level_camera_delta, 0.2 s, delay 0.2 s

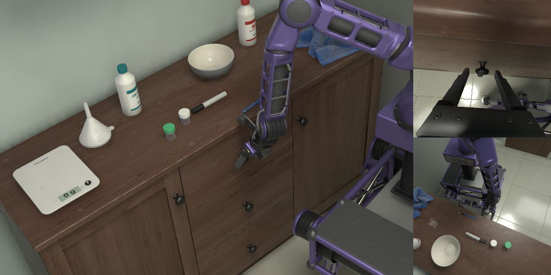R -14 1288 1326, -30 87 40, 79 0 61, 60. Camera 1372, -7 66 74, 99 11 0

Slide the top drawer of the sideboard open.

R495505507
